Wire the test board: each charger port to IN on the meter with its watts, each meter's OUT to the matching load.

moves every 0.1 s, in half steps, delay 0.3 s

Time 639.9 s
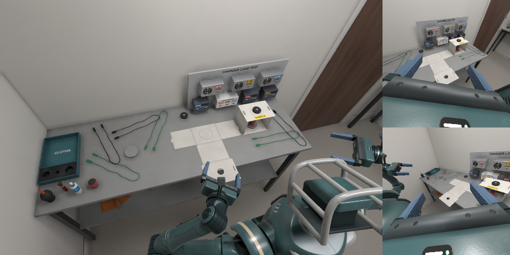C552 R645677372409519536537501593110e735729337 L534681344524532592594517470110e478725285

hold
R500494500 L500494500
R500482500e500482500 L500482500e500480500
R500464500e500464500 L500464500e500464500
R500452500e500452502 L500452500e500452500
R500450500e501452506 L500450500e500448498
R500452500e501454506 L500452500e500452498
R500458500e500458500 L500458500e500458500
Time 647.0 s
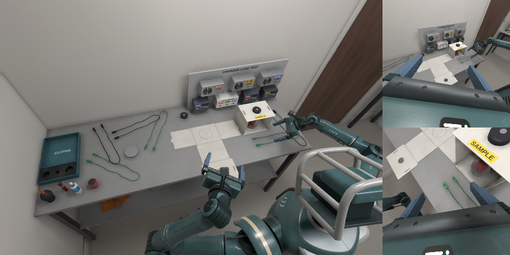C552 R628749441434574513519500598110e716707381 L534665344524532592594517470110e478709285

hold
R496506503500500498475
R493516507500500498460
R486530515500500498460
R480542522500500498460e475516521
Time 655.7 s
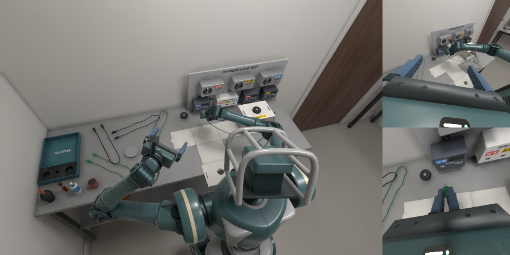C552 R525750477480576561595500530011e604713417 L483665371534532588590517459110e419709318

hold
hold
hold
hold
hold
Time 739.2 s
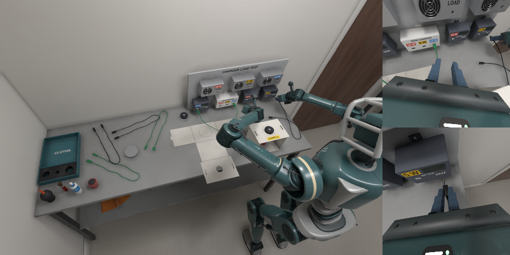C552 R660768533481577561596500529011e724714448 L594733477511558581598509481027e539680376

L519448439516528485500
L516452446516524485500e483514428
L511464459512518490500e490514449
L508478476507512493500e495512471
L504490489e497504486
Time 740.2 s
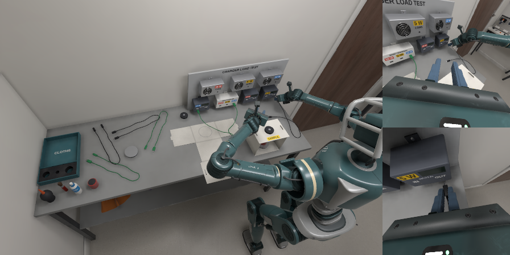C552 R660769534481577561596500530011e723715448 L601715455547538580586500450027e532683350

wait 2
R494502501500502500500
R487502505
R487502508500502500500
R494500513
R496498513
R496498513
hold
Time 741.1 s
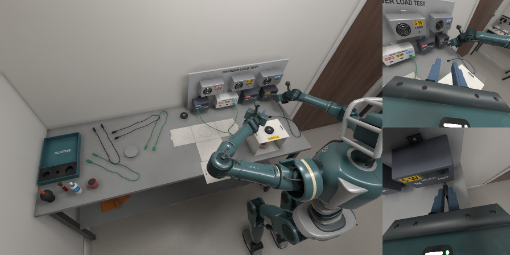C552 R658769535482577561596500528011e719715449 L601715455547538580587500450027e532683351

hold
hold
hold
hold
hold
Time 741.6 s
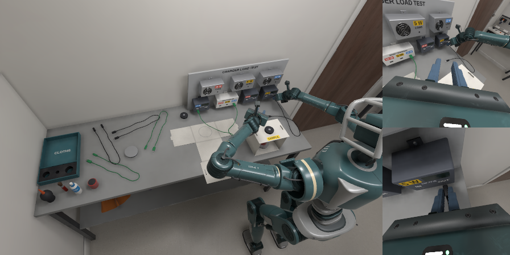C552 R658769536482577561596500528011e718715449 L601715455547538580586500450027e532683351

hold
hold
hold
hold
hold
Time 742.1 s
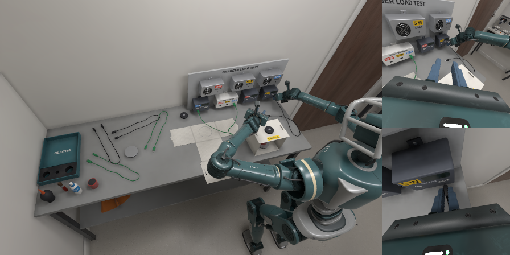C552 R658769536482577561596500528011e718715449 L601715455547538580587500450027e532683351

hold
R496500513
R495498519
R494498523
R493498530
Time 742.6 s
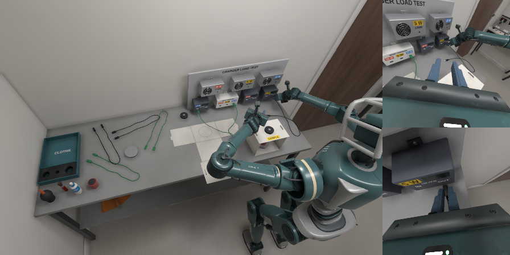C552 R658769537482577561596500528011e717715449 L601715455547538580587500450027e532683351

R493498526
R496498521
R498498513
R501500504507500503510
R500500502504500501508
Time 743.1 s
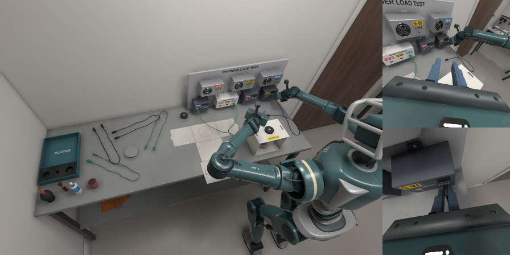C552 R657769538483578560596500528011e713714448 L601714454547537580586500450027e532683350

R498500502504500501500
hold
hold
hold
hold
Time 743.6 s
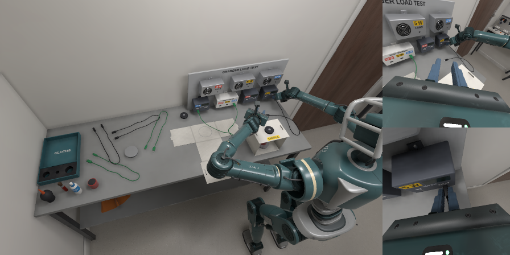C552 R657769538482577561596500528011e716715449 L601715455547538580587500450027e532683351

hold
R502498498
R504496489
R508490478
R509488472
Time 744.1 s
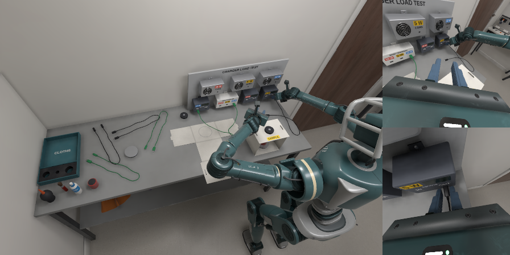C552 R657769538482576562596500528019e716715449 L601715455547538580587500450027e532683351

R507488474
R503494483
hold
hold
hold
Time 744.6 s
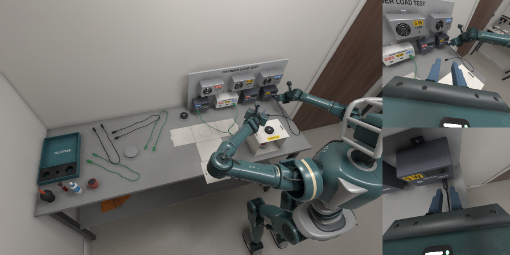C552 R659766532482576562596500528019e724714449 L601715455547538580586500450027e532683351

R502494500
R504484497500496500504
R511472492500488500500
R519462484500482500505
R529456478498474500500
R532452474498466500505
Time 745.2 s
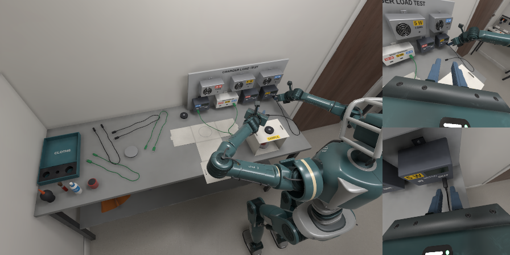C552 R659764532481576562595500530023e727713449 L601715455547538580587500450027e532683351

R535450471500464500500
R535452469500464500500
R535454469498464500500
R535454471498464500500
R535452471500464500500
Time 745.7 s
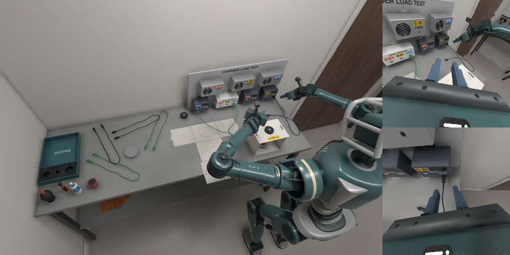C552 R668752525465576554584499555033e745707446 L601715455547538580586500450027e532683351

R535452469500462500500
R535450469498462500500
R537450469498462500500
R537452469500462500500
R537452469500462500500
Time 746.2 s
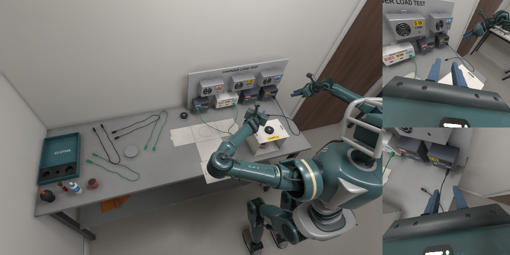C552 R677739517449577540561500579033e757703440 L601715455547538580586500450027e532683351

R537452471500462500500
R537452471500464500500
R535452471498464500500
R533452471498464500500
R533452469500464500500
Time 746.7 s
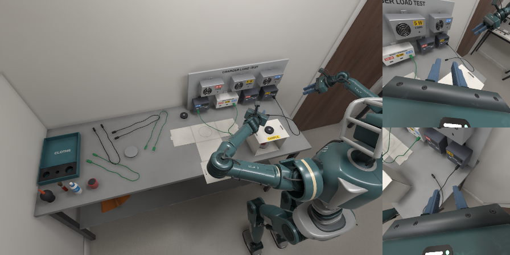C552 R687726509439576520531500595033e762700437 L601715455547538580586500450027e532683351

R535454469500464500500
R535454471500466500500
R530458474500468500500
R521470482500476498500
R514480487498486498500
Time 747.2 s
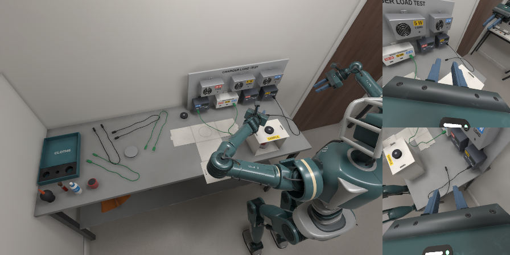C552 R697713501435576499498500600033e762696438 L601715455547538580587500450027e532683351

R507492495498494500500
hold
R500502500500500500500
hold
R500500500
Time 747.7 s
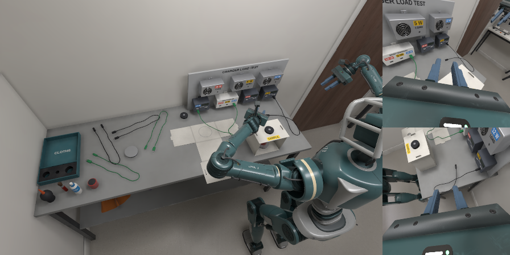C552 R701707497436576489483500599033e761694438 L601715455547538580587500450027e532683351

B500503503
B501509509
B502516517
B503522523
B503527528
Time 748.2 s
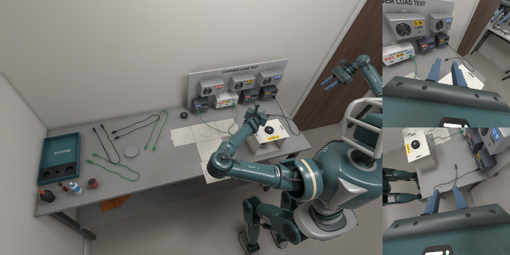C552 R700707497436576489482500598033e759694439 L600715455546538580587500450027e530683349

B503531532
B503533536
B503535537
B503536537
B503535536
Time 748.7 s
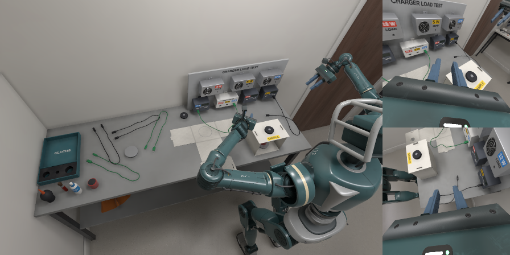C552 R671707497438576482473500596033e734694446 L576715445538538584591500459027e516683332

B503532535
B503529531
B503524526
B502519520
B501513514
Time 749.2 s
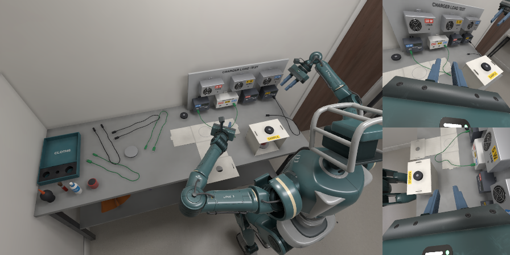C552 R633707493441577474460500592033e703694450 L545715428526538589596500472027e502683308

B501507507
B501504505
B503506508
B506513515
B509520523
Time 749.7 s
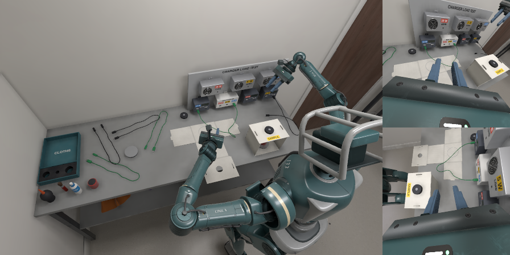C552 R617707489443577471455500589033e691694451 L533715420521538590597500477027e497683300

B511527530
B513531536
B514534539
B514535541
B514535541
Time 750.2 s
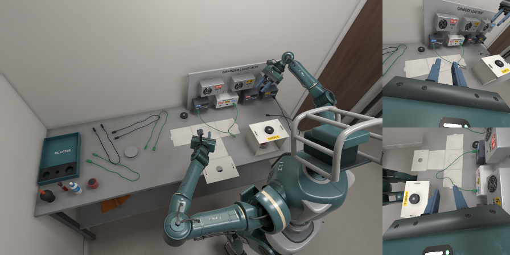C552 R595707486445576467448500586033e669694454 L517715411514538592599500485027e489683286

B514534539
B513532536
B512528532
B509522526
B507515519
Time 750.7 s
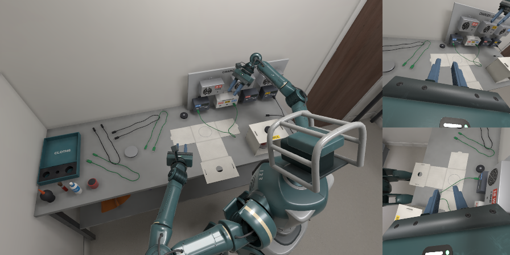C552 R554707476451577459436500577033e632694455 L488715389501538593600500499027e479683262

B504509511
B502504505
B505506507
B511512517
B517520528
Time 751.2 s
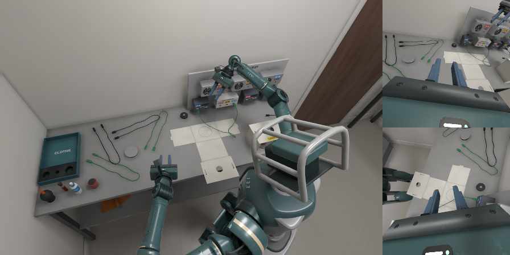C552 R533707468454577455431500572033e616694453 L474715377494538592600500507027e475683252

B523527536
B527532542
B528535546
B528535547
B528534545
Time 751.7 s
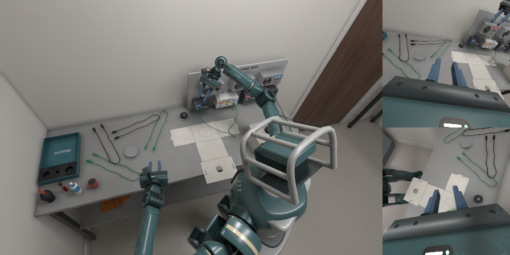C552 R509707461458576451424500566033e588694453 L458715365485538591599500516027e469683238

B525530540
B521525534
B516519526
B510512517
hold
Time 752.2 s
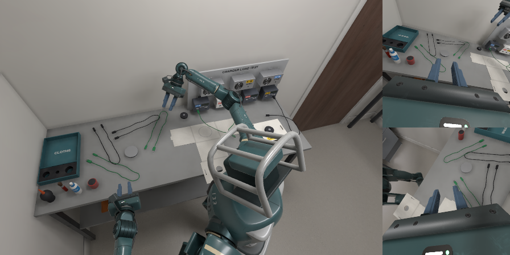C552 R465707441467577445415500552033e546694446 L430715338471538588595500532027e463683215

hold
hold
hold
hold
hold
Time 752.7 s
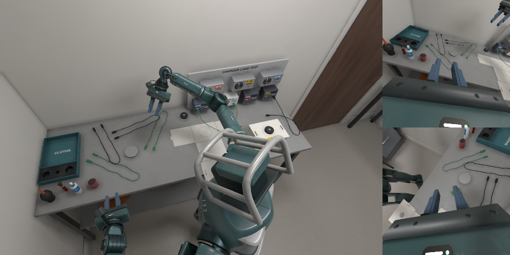C552 R456707435469577444413500549033e539694445 L425715331467538587594500535027e462683211

hold
R500514500
R498532498
R498560498
R498582498
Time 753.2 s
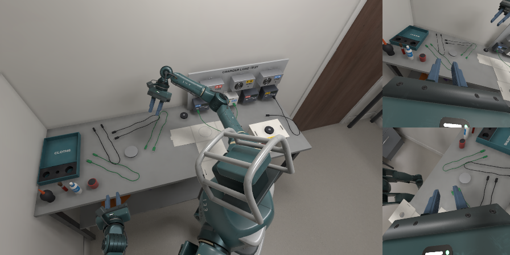C552 R456707435468576444413500549033e539694445 L425715331467538587594500535027e462683211

R496598499
R495606497
R495612497500498500500
R495612497
R495610495
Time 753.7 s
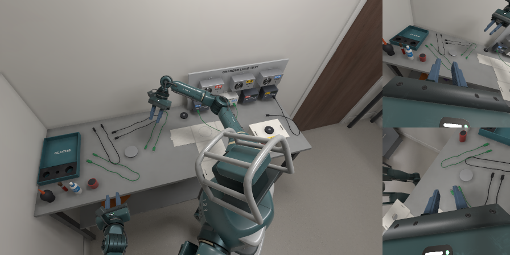C552 R455727434469577444413500549033e542703445 L425715331467538587594500535027e462683211

R497610496
R497602496
R495592497
R496568499
R498542498
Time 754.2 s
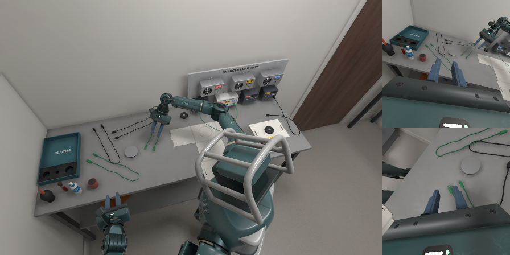C552 R454757434469576443412500548033e542714443 L425715331467538587594500535027e462683211

R500518500
hold
R500500500
hold
hold
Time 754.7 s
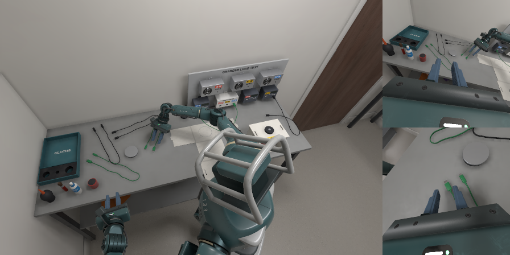C552 R453770433469576443412500548033e541718441 L425715331467538587594500535027e462683211

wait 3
R495508495
R492518487500504500500
R486532480500506500500
R483538477500508500500
R486536480500506500500
R492528489
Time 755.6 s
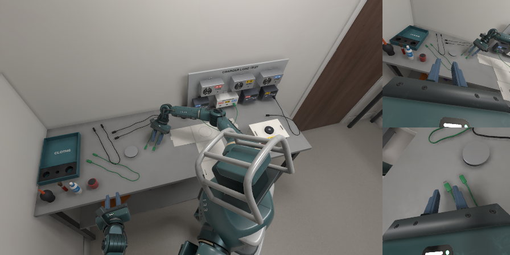C552 R452772431468577444413500550033e540720441 L425715331467538587594500535027e462683211

R497522496500502500500
R500518498
R500514500e498498500
R500510500
hold
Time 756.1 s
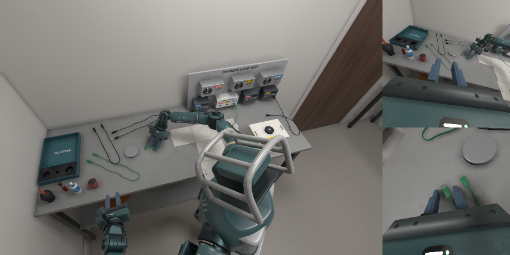C552 R449780428466576445415500553033e539723439 L425715331467538587594500535027e462683211

hold
R500508500502500498468
hold
R502508500500500498500
hold
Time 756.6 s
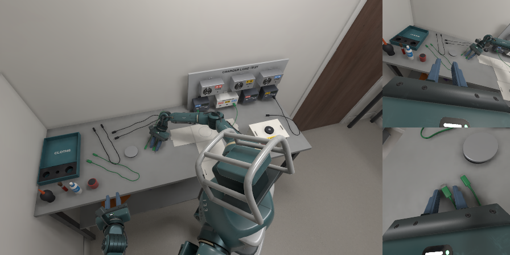C552 R449781428465576446415500553030e539723439 L425715331467538587594500535027e462683211

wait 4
R502498500
R502484500
R500458502500502500500
R501434508498506502500
R503414516498512502500
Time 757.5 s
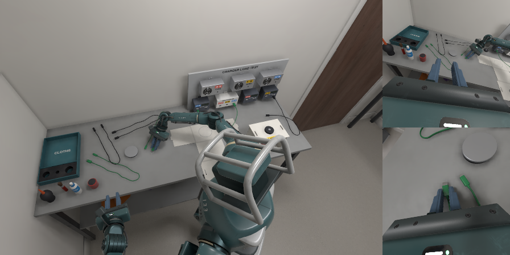C552 R449781428466577446415500553015e539722439 L425715331467538587594500535027e462683211

R504404522496516503500
R503398526496518503500
R503396528494520503500
R504396530495522505500
R506398531495522505500
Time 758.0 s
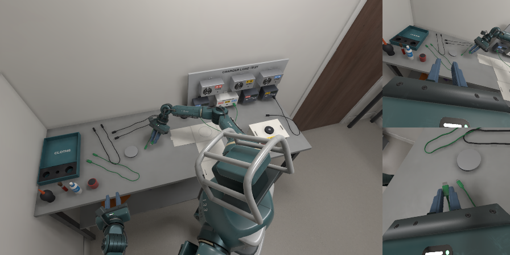C552 R450760432459575448421500561015e546714444 L425715331467538587594500535027e462683211

R504396530495522505500
R502396530495524505500
R500396531496524509500
R498394531494524511500
R496394531494526513500
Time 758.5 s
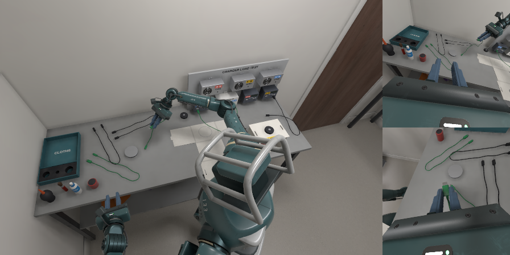C552 R451732439446571454435500576015e552705447 L425715331467538587594500535027e462683211

R494394534495528515500e513470504
R494394534495526515500e511468502
R494394534493526516500
R494394534493526516500
R494394532493526516500
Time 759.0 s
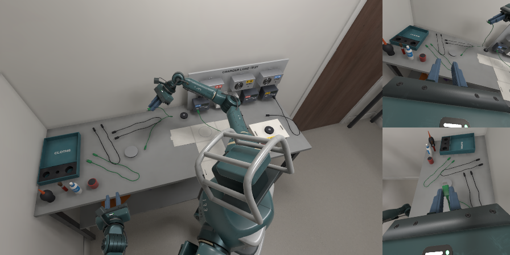C552 R450704448429562465455498589015e556697448 L425715331467538587594500535027e462683211

R494392532495526515500
R494394532497528515500
R493392528497528517500
R490390524499526516500
R488388523501526516500
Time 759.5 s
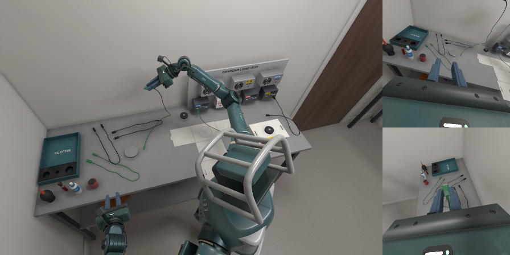C552 R449676457415549481477499597015e554690448 L425715331467538587594500535027e462683211

R486390521501528516500
R488390521501528518500
R490388520503526518500
R490388522503526518500
R490390520503528516500
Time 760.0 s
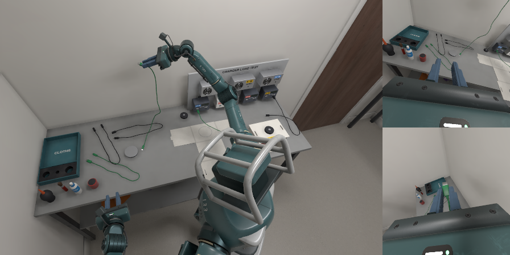C552 R446646463407536502502499600015e547679445 L425715331467538587593500535027e462683211

R489396518501526516500
R491408516501522514500
R494432513502516510500
R498456509501512508500
R499480506
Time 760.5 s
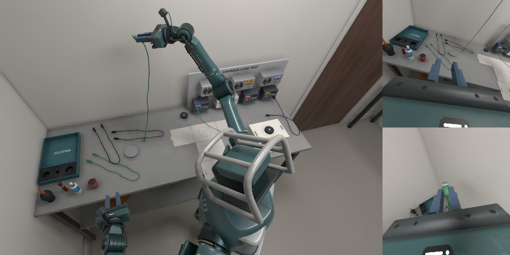C552 R443618468406522525525500597015e537664437 L425715331467538587593500535027e462683211

hold
hold
hold
hold
hold
